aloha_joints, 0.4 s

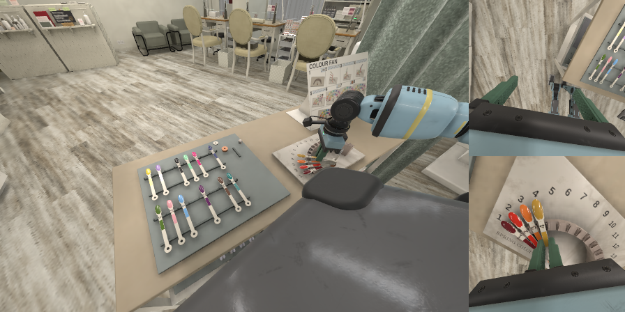R joints 116 104 -96 115 86 -80 -29, 323 -549 50, -1 0 -100, 66 -75 -1, 9. L joints 146 59 -85 114 -67 108 -120, 423 287 300, 0 0 -100, 0 -100 0, 110. Torso joints 345. Base. Head -37 47. Camera 198 -48 485, 54 -41 -73, -61 -79 0
[2.551, 1.029, -1.482, 1.993, -1.164, 1.887, -2.102, 1.00, 2.017, 1.809, -1.673, 2.015, 1.508, -1.393, -0.512, 0.08, 0.345, 0.000, 0.000, 0.000, -0.652, 0.820]

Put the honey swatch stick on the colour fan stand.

[2.551, 1.029, -1.482, 1.992, -1.164, 1.887, -2.102, 1.00, 2.006, 1.803, -1.684, 2.013, 1.498, -1.375, -0.505, 0.22, 0.345, 0.000, 0.000, 0.000, -0.651, 0.820]
